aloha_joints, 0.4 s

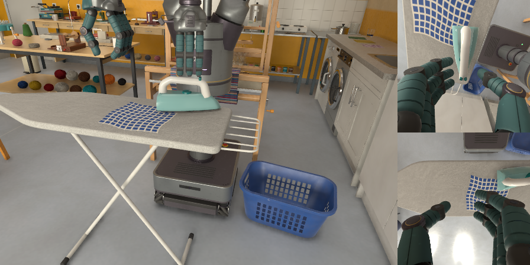R joints 14 29 14 108 -36 49 -67, 633 -268 1125, 0 0 -100, 0 100 0, 69, tips 0 -54 232, 37 44 234, 0 44 234, -37 44 234. L joints -8 36 9 118 -42 39 66, 566 57 1067, 0 0 -100, -97 -26 -1, 69, tips 0 56 232, 37 -42 235, 0 -42 235, -37 -42 235. Torso joints 241. Camera 1642 345 1340, -87 -19 -46, -23 97 3
[-0.138, 0.633, 0.153, 2.061, -0.728, 0.681, 1.153, 0.34, 0.000, 0.056, 0.232, 0.037, -0.042, 0.235, 0.000, -0.042, 0.235, -0.037, -0.042, 0.235, 0.244, 0.501, 0.236, 1.891, -0.634, 0.853, -1.161, 0.34, 0.000, -0.054, 0.232, 0.037, 0.044, 0.234, 0.000, 0.044, 0.234, -0.037, 0.044, 0.234, 0.241]

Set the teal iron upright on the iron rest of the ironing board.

[-0.137, 0.637, 0.160, 2.056, -0.724, 0.692, 1.136, 0.25, 0.000, 0.040, 0.229, 0.037, -0.035, 0.233, 0.000, -0.035, 0.233, -0.037, -0.035, 0.233, 0.243, 0.501, 0.235, 1.891, -0.634, 0.853, -1.160, 0.28, 0.000, -0.046, 0.232, 0.037, 0.043, 0.235, 0.000, 0.043, 0.235, -0.037, 0.043, 0.235, 0.241]
